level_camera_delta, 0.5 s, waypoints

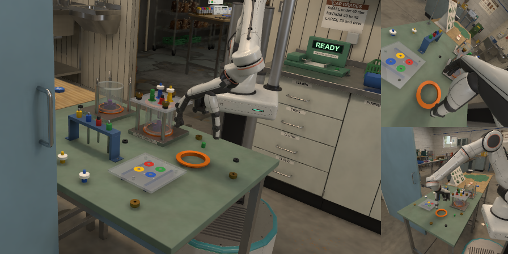R 76 481 1202, 0 100 2, -85 -1 53, 126, tips 21 -7 177, 34 140 178, 9 140 178, -14 57 94, -30 55 85. Base. Camera 611, 4 37 93, 99 -11 0

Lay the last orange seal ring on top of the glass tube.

R500584501499500500499i500500500m500500500r500500500l500501499 B500500500
